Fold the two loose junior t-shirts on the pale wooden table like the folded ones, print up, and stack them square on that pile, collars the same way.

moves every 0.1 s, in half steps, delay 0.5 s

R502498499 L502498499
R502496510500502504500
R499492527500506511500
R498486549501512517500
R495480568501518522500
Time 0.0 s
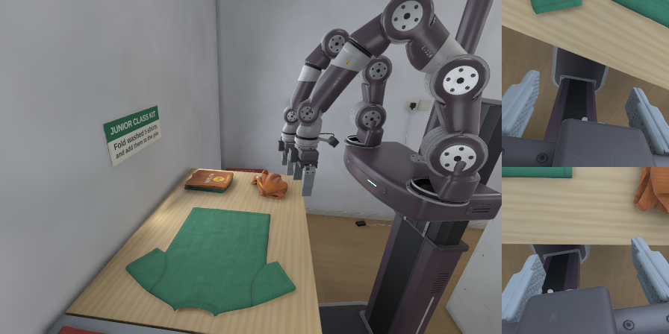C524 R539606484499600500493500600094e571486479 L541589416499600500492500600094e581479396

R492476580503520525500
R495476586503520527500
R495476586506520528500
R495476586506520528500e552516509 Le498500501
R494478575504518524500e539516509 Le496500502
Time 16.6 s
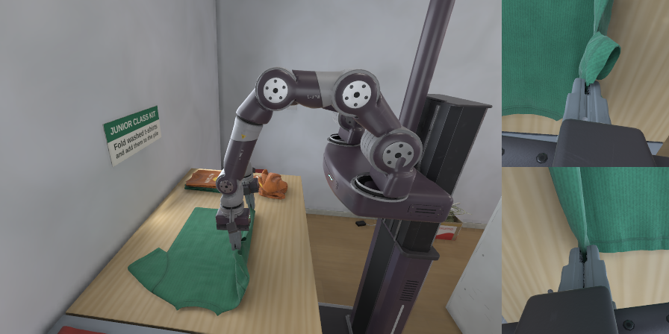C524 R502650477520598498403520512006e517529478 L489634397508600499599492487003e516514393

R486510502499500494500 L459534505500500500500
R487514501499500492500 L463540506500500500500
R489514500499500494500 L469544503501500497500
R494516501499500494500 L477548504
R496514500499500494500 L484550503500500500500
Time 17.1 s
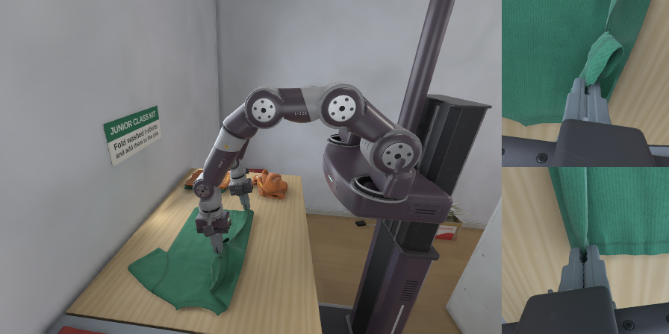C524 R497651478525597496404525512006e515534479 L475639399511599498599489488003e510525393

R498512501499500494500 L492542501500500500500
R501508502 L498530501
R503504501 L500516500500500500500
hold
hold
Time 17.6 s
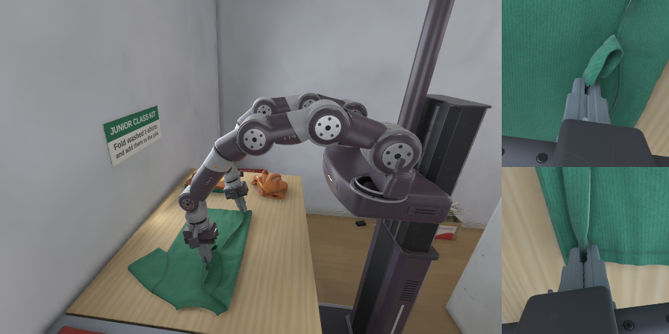C524 R493655478532595496406532512006e514542479 L466651400513599499598487488003e505541393

hold
hold
hold
R496498500500500504512 L496496500499502503514
R487498501501500508526 L487496501501502506528
R477496502502500514500 L478496501500500511500
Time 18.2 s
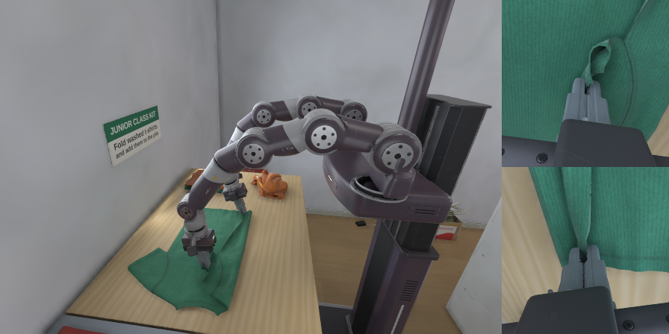C524 R493657478534594496407534511006e514546479 L464657401513599499598487488003e505550393

R470496502503500521503 L472498502502500514504
R469498503503500521500 L469498503502500514500
R469498503501500517500 L467498504501500513500
R471496504502500514500 L468496506500500511500
R471496504502500514500 L469494505500500511500
R473496503502500514500 L469494505502500510500
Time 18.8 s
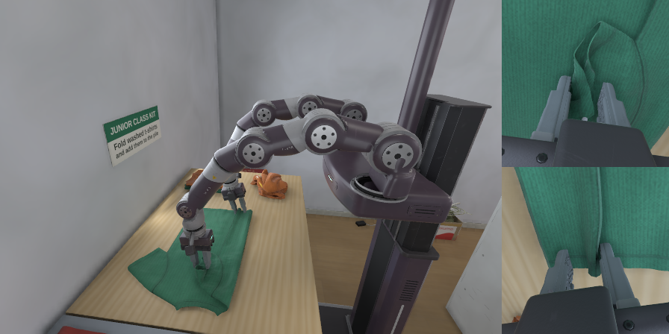C524 R489657479526596496404527512035e514545479 L461656401508600499599492487035e505550393

R473492503502500514500 L470492502502500510500
R477486504501500513500 L481484502501500508500
R481478502500500511500 L487476501
R487472501501500506500 L494470501500500500500
R492468501502500504500 L498470501
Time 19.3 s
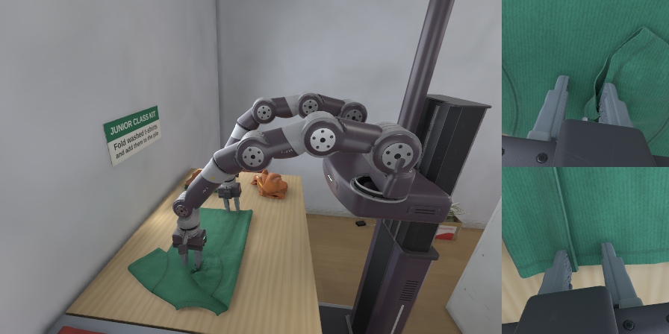C524 R481656480512599498401512512035e514543479 L452656402498600500599502487035e505552394

R496468502501500502500 L500468500499500498500
R498468501499500503500 L502470499
R498468501 L500468500
R500470500501500502500 L503470501499500498500
R500474500 L503474501
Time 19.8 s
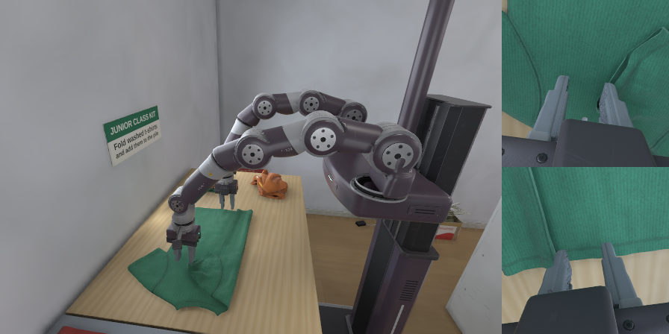C524 R475651480503600499401503512035e514539479 L447651402494600501599506487035e504551393

R502482499501500502500 L502480499
R500488500
hold
L503498501
hold
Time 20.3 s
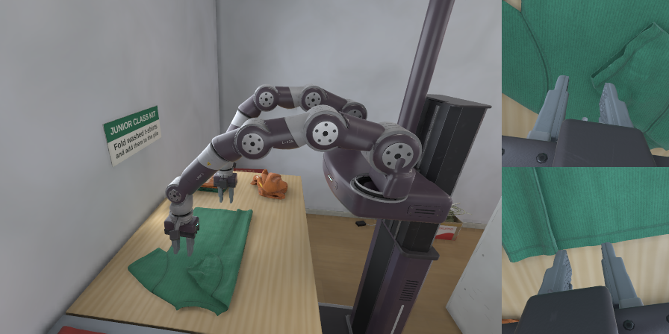C524 R474644481501600500401501512035e515531479 L447643403495600500599505487035e504544393

hold
hold
hold
L504498500
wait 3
B503500500
B512500500
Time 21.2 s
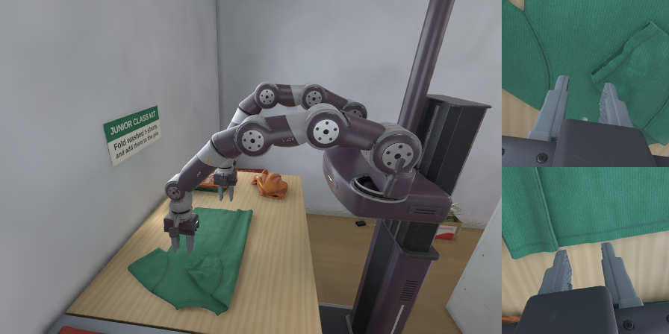C524 R474642481500600500401500512035e516529479 L447642403495600500599505487035e504542394

B525499500
L496502500 B536498500
B545498500
B550498499
B551498499
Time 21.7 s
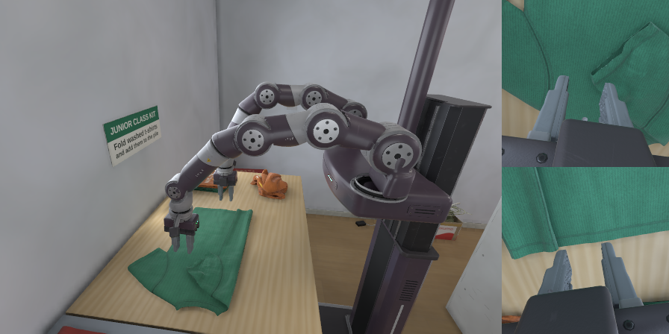C524 R473642481500600500401500512035e515529479 L447641403495600500599505487035e504542394

B547499500
B541499500
B532499500
B520499500
hold
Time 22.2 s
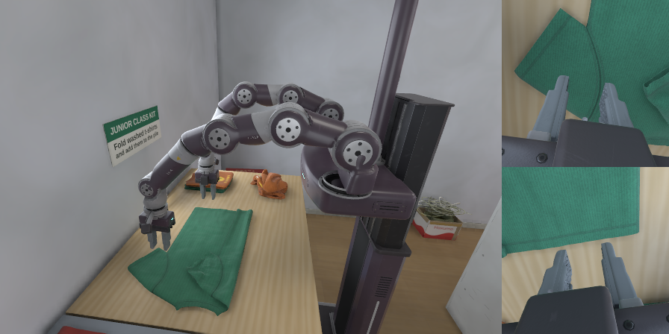C524 R451642485500600500401500513035e496529482 L424642407495600500599505487035e484543397

hold
hold
hold
hold
hold
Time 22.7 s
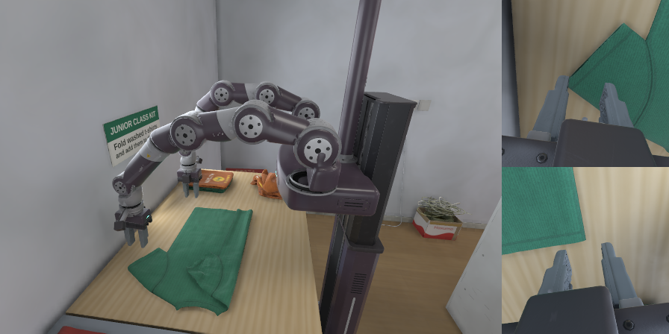C524 R434642487501600500401501512035e477528485 L407642409495600500599505487035e465541400

hold
hold
R508508499 L508508499500500500500
R510522498 L509522500
R514536496 L511536500501500497500
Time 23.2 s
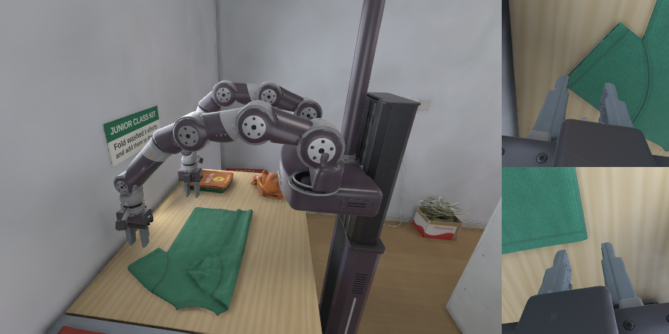C524 R435642487500600500401500512035e477529485 L408642409495600500599505487035e465542400

R515544495 L513546501500500496500
R520550495 L515550500500498496500
R522548495 L515548500
R517540494 L514540498499500498500
R512526497 L511528500499500498500
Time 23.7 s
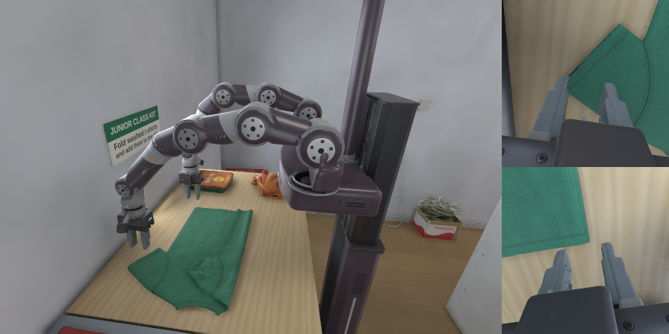C524 R436645487500600500401500513035e476531485 L409645409496600500599504487035e465544400

R506512499
R504504500 L504502500
hold
hold
hold
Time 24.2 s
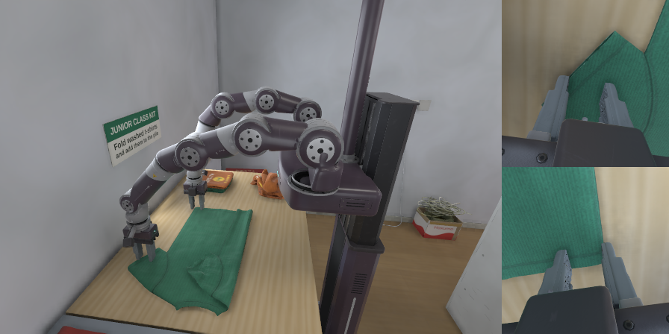C524 R440658485500600500401500513035e476540484 L412658409499600500599500487035e465556400

R502500499 L502500499
R502502499 L502504499
R502502499 L503506501
R500502500 L503504501
R500504500 L504506500
R502504499
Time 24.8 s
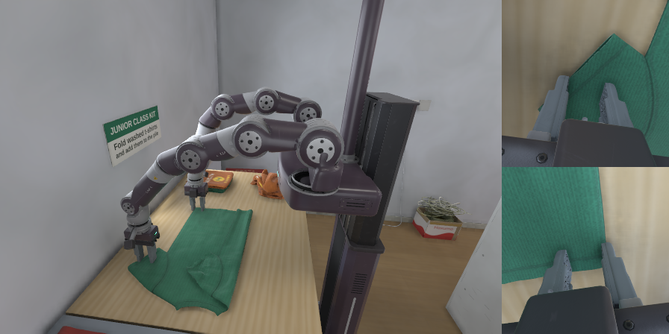C524 R440659485500600500401500513035e475542484 L412659409500600500599500488035e466558400

R504504500 L506504499
R506506499500500500496 L508504499501500497495
R508504499 L511504500
R510504498500500500495 L513506499500500500490
R511504500 L513504499
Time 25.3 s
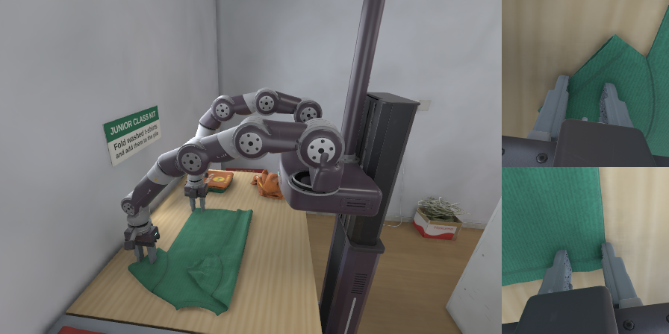C524 R440660485500600500401500513035e475543484 L412659409499600500599501488035e466559400

R511504500500500500495 L513504499499500498496
R511504500 L513504499
R511504500500500500495 L513506499499500498495
R514504498 L514504498
R514504498500500500492 L516504497499500498492
